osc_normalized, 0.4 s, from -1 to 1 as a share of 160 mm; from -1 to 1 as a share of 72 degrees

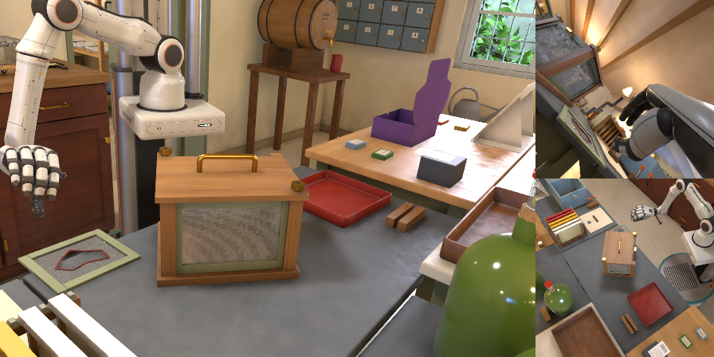R 515 -417 817, 90 -8 -44, 44 31 84, 40, tips 22 36 177, 30 97 178, 5 97 178, -18 98 173, -39 101 155. Base. Camera 1534 -450 1282, -79 48 -38, 49 87 8

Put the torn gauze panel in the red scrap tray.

[0.014, 0.020, -0.062, 0.000, 0.000, 0.000, 0.42, 0.000, 0.000, 0.000, 0.000, 0.000, 0.000, 0.000, 0.000, 0.000, 0.000, 0.000, 0.000, 0.000, 0.000, 0.000, 0.000, 0.000, 0.000]
